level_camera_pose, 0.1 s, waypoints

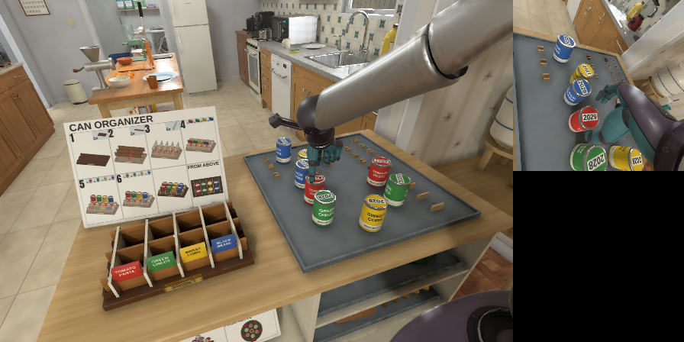R 148 406 584, 0 100 0, 47 0 88, 69, tips 15 5 124, 24 88 125, 6 89 126, -10 40 66, -21 39 59. Base. Camera 528, -3 57 82, 100 5 0
R537601396500600500547500588069t500500500i500500500m500500500r500500500l500500500 B500500500

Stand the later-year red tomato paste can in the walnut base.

R537608396500600500547500588068r500500499l501500500
